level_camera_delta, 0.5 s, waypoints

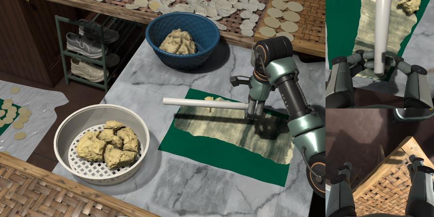R 881 834 886, 0 100 0, -93 0 -36, 126, tips 0 -75 146, 12 74 147, -12 74 147. L 220 849 683, -10 99 3, 14 -1 99, 13, tips 0 15 127, 12 -15 130, -12 -15 128. Camera 928, -4 77 64, 100 5 0

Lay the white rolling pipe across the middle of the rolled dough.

R501500500 L581548462498510499487t500483489i500515491m500514493
